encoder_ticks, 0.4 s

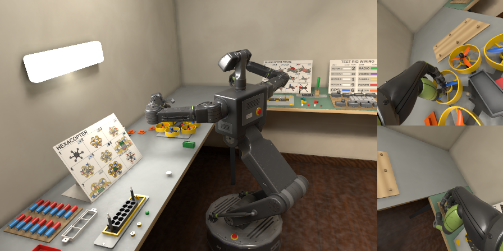R joints 92 86 -63 124 75 -92 54, 399 -394 1009, 1 0 -100, 94 -34 1, 11, tips 17 29 106, 18 65 108, 6 44 74, -10 40 66, -21 39 59. L joints 88 44 -87 87 101 -53 -19, 559 134 885, 3 -5 -100, -53 85 -6, 15, tips 15 -32 125, 23 -61 125, 7 -62 125, -10 -40 66, -22 -39 59. Torso joints 314. Base. Camera -920 1186 1590, 71 -59 -39, -66 -74 -8
3092,3025,1329,3457,2899,996,2663,11,17,29,106,18,65,108,6,44,74,-10,40,66,-21,39,59,3052,2553,1057,3040,3198,1451,1829,15,15,-32,125,23,-61,125,7,-62,125,-10,-40,66,-22,-39,59,314,0,0,2048

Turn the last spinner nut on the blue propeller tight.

3092,3025,1329,3456,2898,997,2663,10,17,29,106,17,65,108,6,44,73,-10,40,66,-21,39,59,3110,2562,975,3193,2837,1446,2461,16,15,-31,125,23,-62,125,7,-62,125,-10,-40,66,-21,-39,60,314,0,0,2048
